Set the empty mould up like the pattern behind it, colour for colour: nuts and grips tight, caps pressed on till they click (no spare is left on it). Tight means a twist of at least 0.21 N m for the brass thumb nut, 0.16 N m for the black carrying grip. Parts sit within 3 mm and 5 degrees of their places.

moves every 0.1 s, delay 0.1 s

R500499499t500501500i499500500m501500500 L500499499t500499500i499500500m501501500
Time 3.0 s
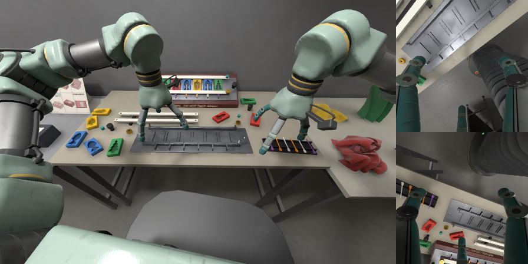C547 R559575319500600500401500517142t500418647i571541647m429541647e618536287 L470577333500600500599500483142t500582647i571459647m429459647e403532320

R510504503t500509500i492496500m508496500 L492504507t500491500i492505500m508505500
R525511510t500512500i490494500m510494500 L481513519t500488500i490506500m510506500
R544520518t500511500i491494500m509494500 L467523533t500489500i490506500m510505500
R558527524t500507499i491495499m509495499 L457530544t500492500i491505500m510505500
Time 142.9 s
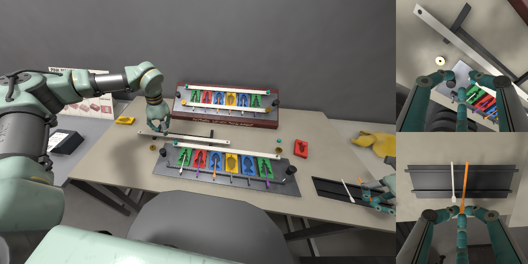C547 R643617282500600501572500430006t500487646i510507646m493504644e644552211 L458605356500600500550500587034t500525647i522488647m478488647e398542320

R420495514 L429499531500477500500
R419498514500498500500e501499550 L435499528501479500500e487501490
R418499514 L450499521501484500500e489501491
R418498514500498500500 L470499512e495501496
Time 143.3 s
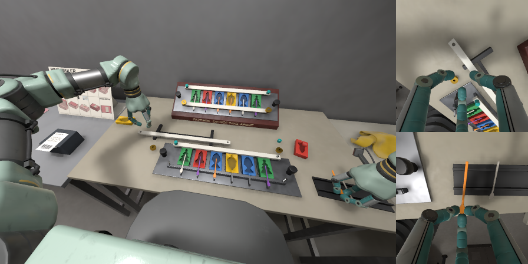C547 R618615287500600500573500432006t500487646i510507646m493504644e645552222 L436605367500600500525500597034t500525647i522488647m478488647e390543314

R418498514i498494498
R418499514500498501500
R419499514 L499499499500499501500
R419499514
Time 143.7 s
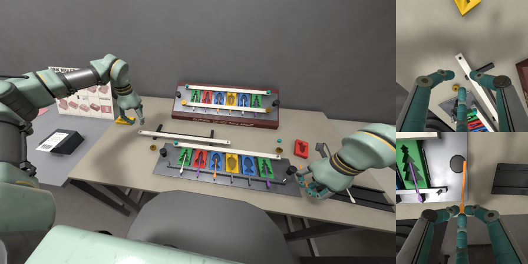C547 R592614293501600500574499433007t500487646i511506646m493504644e643551245 L429605370500600500517500599034t500525647i522488647m478488647e388543312

R418499514500499501500
R418499514
R418499514500498501500
R418500514
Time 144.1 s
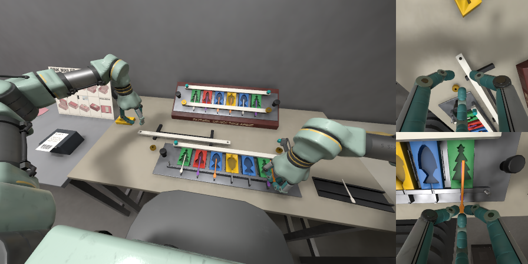C547 R566615298501600500575500434007t500486646i511506646m493504644e631553274 L429605370500600500516500599034t500525647i522488647m478488647e388543312

R424504513500498501500
R436512510
R455514507
R475511503
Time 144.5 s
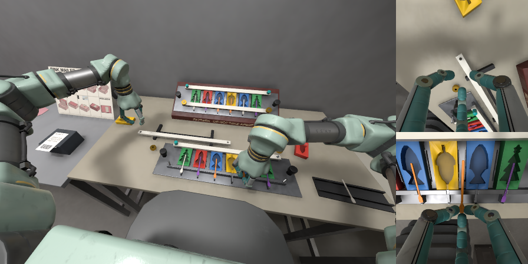C547 R541616303500600500576500436007t500486646i511506646m493504644e610556296 L429605370500600500516500599034t500525647i522488647m478488647e388543312

hold
hold
hold
hold
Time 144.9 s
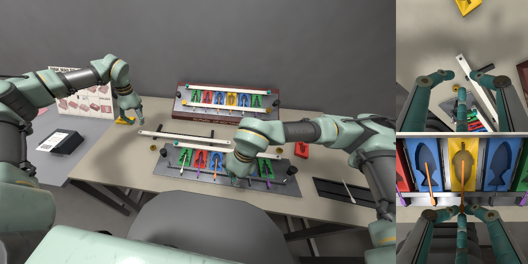C547 R534619304500600500577500436007t500486646i511506646m493504644e604559300 L429605370500600500516500599034t500525647i522488647m478488647e388543312

hold
hold
R502499498 L502498498
hold
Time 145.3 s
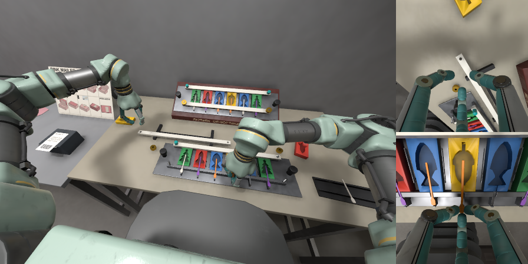C547 R534619304500600500577500436007t500486646i511506646m493504644e604559300 L429605370500600500516500599034t500525647i522488647m478488647e388543312

hold
hold
hold
R501499499i497495497m498501501
Rm498501500
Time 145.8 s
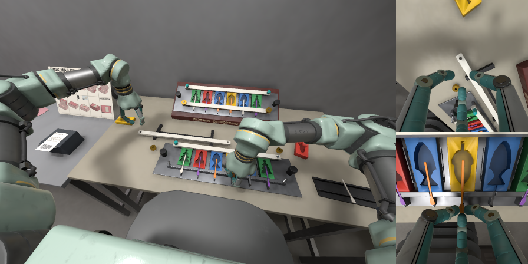C547 R535619304500600500577500436007t500486646i511506646m493504644e605559300 L429605370500600500516500599034t500525647i522488647m478488647e388543312

hold
hold
Rm498501500
hold
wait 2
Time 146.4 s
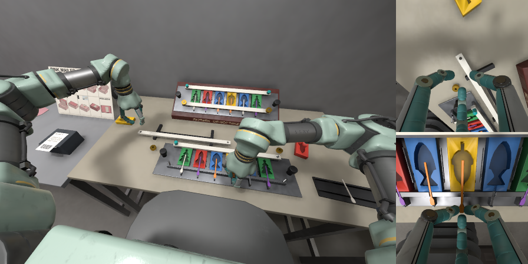C547 R535619304500600500577500436009t500486646i511506646m490506644e605559300 L429605370500600500516500599034t500525647i522488647m478488647e388543312

hold
R501500498500499500500
R502502498500498500500
R502509498
R502516498
R501519498
